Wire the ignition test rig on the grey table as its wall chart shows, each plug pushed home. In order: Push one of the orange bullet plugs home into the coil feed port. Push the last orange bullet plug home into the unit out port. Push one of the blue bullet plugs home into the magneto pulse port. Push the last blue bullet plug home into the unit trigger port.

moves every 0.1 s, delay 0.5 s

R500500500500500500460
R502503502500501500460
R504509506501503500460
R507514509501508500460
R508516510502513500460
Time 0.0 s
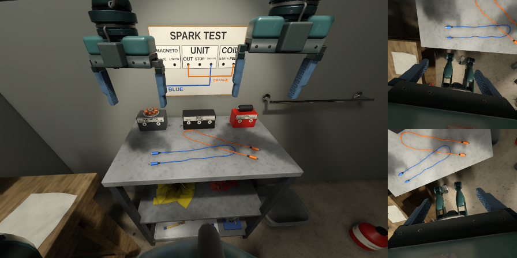C536 R541525314500600499599500489110e595483265 L471531318500600501599500489110e406489282

R508517511503516499460
R509519513504518499460
R509520513504520499463e500500499
R510520513503520499500e499499500
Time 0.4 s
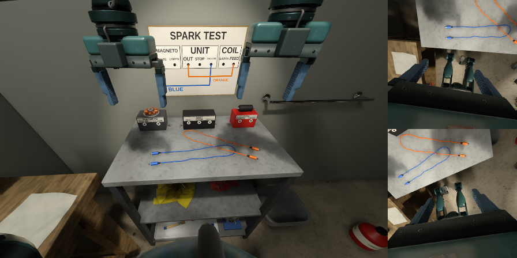C536 R543529316500600500599500484082e596484266 L471531318500600501599500489110e406489282

R510519513503519498500
R510519513503519498500
R510519512503520498500
R510519512503520498500
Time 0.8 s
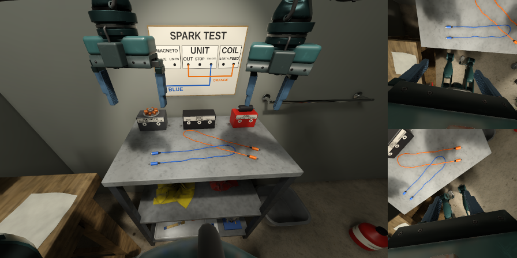C536 R547537322503600505589500455042e597485266 L471531318500600501599500489110e406489282

R510519512503519497500e499507509
R510520513503519497500e499509510
R510520513503520497500e500511512
R510519512502520497500e500512513
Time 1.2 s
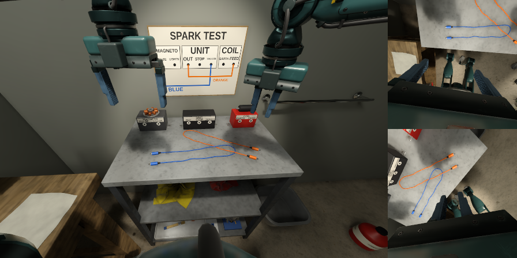C536 R552546327508599507573499432027e597486267 L471531318500600501599500489110e406489282

R510519511502519497500e498510512
R510520511502519497500e498512513
R510520511501519497500e497513514
R511520511501520497500e496513514
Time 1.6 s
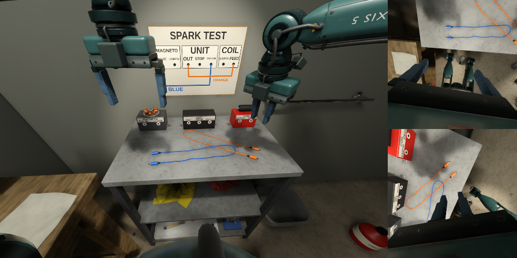C536 R556554332515599508550500414027e596489271 L471531318500600501599500489110e406489282

R510519511501520496500e497516515
R510519511501519496500e495516515
R510520511501519496500e493514513
R510520511500519497500e494517514
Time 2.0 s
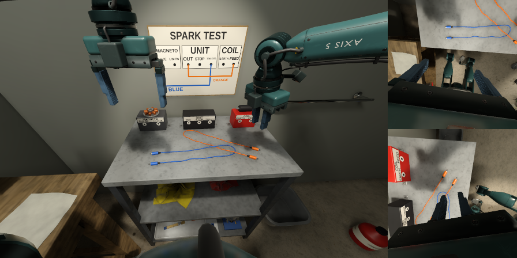C536 R560562337521598505524499403027e595494277 L471531318500600501599500489110e406489282

R509519510500520497500e495519515
R509520510500520496500
R508520509500519496500
R508519508499517497500
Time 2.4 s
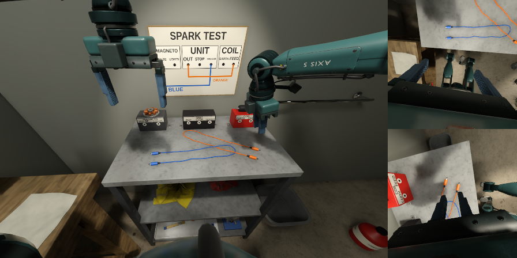C536 R565570342527596499495500400027e593500283 L471531318500600501599500489110e406489282

R507519507499514498500
R506520507500510498500e497520509
R504519505500505499500e501520507
R504517504500502500500
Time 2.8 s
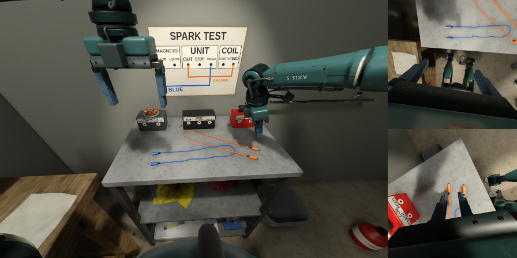C536 R568578345530595491470500405027e590508289 L471531318500600501599500489110e406489282

R502511502
hold
hold
hold
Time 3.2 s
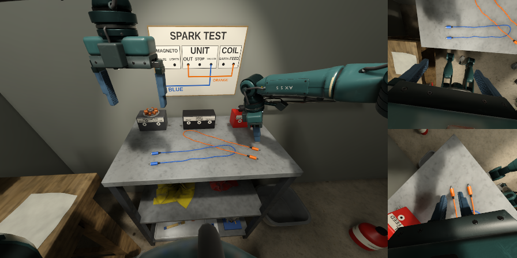C536 R570586348531594485456500410027e588515293 L471531318500600501599500489110e406489282

R501507500
R501515499
R501520499
R501521499500501500500
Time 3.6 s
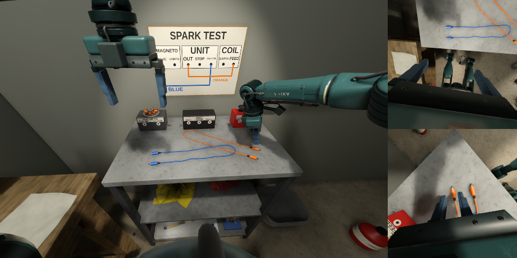C536 R571589349530594485455500411027e588517294 L471531318500600501599500489110e406489282

R500518499
R500514500
R500509500
R500505500
hold
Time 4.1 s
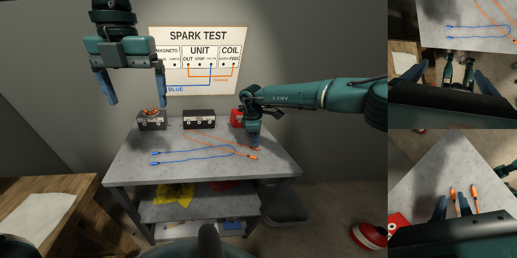C536 R571595348530594485455500411027e589521295 L471531318500600501599500489110e406489282

hold
R500500500500500500473
hold
hold
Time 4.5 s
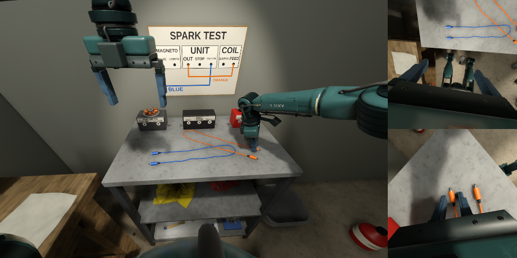C536 R571601348530594484455500411027e589523295 L471531318500600501599500489110e406489282

hold
hold
hold
hold
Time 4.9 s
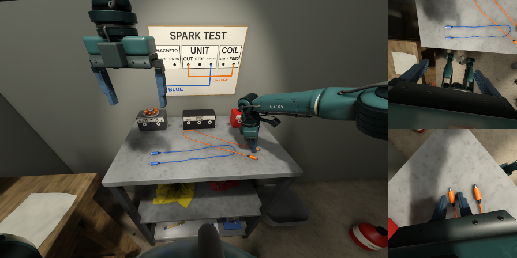C536 R571601348530594484455500411013e589523295 L471531318500600501599500489110e406489282

hold
R500496501500497500500
R500493501500494500500
R501491501499489500500
R501491502499486500500
R501490503498483500500
